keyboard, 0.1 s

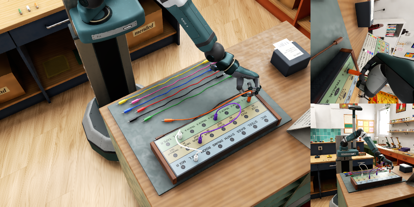R 303 1048 756, 19 67 -72, 97 0 25, 0, tips 17 38 105, 19 51 107, 7 45 63. Base. Camera 1147, -6 81 58, 100 7 0

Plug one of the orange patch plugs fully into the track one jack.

> f2
